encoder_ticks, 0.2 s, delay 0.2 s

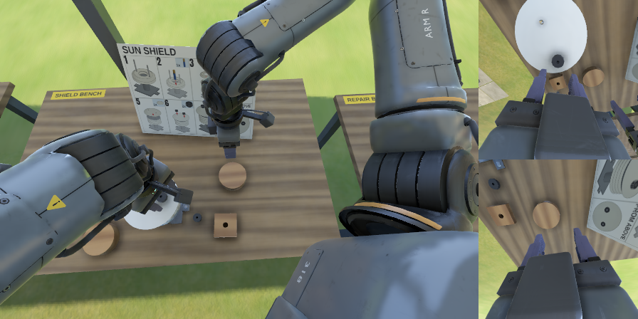R joints 124 52 -120 133 -75 13 129, 363 -244 182, 0 0 -100, 62 -78 0, 60. L joints 141 -6 -131 109 -32 34 -151, 401 -31 210, 2 0 -100, 9 -100 0, 46. Torso joints 373. Camera 193 -47 682, 22 -32 -92, -82 -58 0
3460,2641,683,3562,1200,2201,3512,60,3653,1978,555,3289,1688,2436,334,46,373

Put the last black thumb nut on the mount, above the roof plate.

3461,2641,684,3561,1199,2201,3512,60,3602,1927,641,3367,1596,2288,605,46,373
